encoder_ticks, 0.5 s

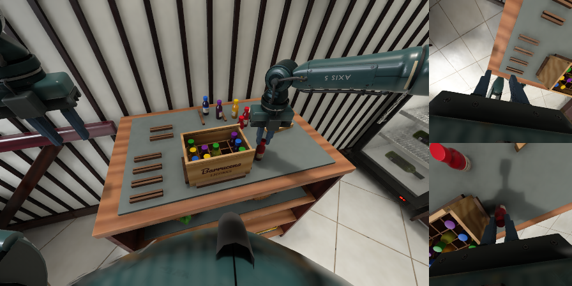R joints 108 26 -116 89 -73 73 -128, 500 -117 101, 0 0 -100, 8 -100 0, 18. L joints 126 78 -103 122 -71 105 -109, 336 335 233, 0 0 -100, 42 -91 0, 40. Torso joints 386. Base. Head 5 45. Camera 110 7 466, 70 6 -71, 9 -100 0
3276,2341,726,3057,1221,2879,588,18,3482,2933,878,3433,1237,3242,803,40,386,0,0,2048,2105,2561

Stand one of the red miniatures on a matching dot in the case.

3334,2341,762,3053,1268,2945,584,0,3482,2933,878,3433,1236,3242,803,40,386,0,0,2048,2103,2561
